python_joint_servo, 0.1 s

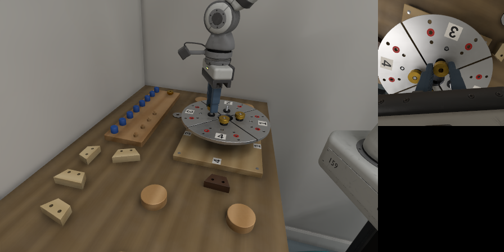R joints 29 23 120 0 38 -36, 446 -218 125, 0 0 -100, 11 -99 0, 27. Torso joints 554. Base. Camera 575 338 388, -10 -86 -51, -99 9 6
arm.servo_j([0.514, 0.394, 2.091, 0.001, 0.662, -0.623])
arm.gripper.move(0.027)
torso.move(0.554)
base.move(0.000, 0.000, 0.000)

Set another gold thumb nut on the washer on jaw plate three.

arm.servo_j([0.514, 0.402, 2.093, 0.001, 0.651, -0.623])
arm.gripper.move(0.000)
